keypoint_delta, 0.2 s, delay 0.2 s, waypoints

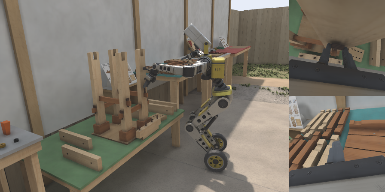R 456 363 2838, -91 37 19, 20 -2 98, 0. L -14 444 1834, -48 81 33, 56 -1 83, 31. Base. Camera 846, -2 28 96, 100 5 0

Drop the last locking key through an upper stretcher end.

R500499500500502500500502500 L499534500482500474517500525 B499500500
